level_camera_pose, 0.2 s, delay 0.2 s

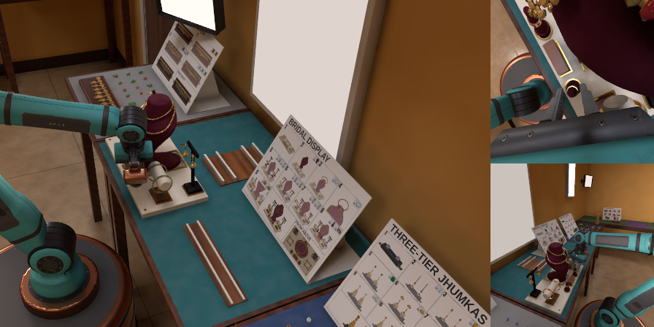R -283 1052 1322, -6 96 27, 98 0 20, 30. Camera 1125, 4 60 80, 100 -6 0
R429763581494596527598500520030

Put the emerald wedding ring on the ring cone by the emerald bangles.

R427746580495596526599500517030
